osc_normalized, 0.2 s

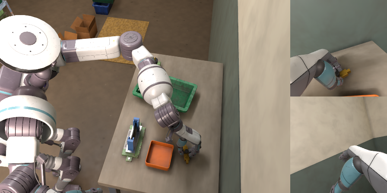R 404 -606 328, 85 5 -53, 27 -90 35, 119, tips 21 -14 152, 30 130 154, 6 130 155. L 762 -315 23, -9 -14 -99, -99 11 7, 16, tips 22 -40 153, 34 -77 154, 9 -77 154. Base. Camera 488 -842 1122, 10 62 -78, 99 -15 0

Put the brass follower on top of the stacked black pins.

[0.000, 0.000, 0.000, 0.000, 0.000, 0.000, -1.00, 0.000, 0.000, 0.000, 0.000, 0.000, 0.000, 0.000, 0.000, 0.000, 0.000, 0.000, 0.000, 0.000, 0.000, 0.000, 0.98, 0.000, 0.000, 0.000, -0.004, 0.008, -0.002, 0.000, 0.000, 0.000, 0.000, 0.000, 0.000]
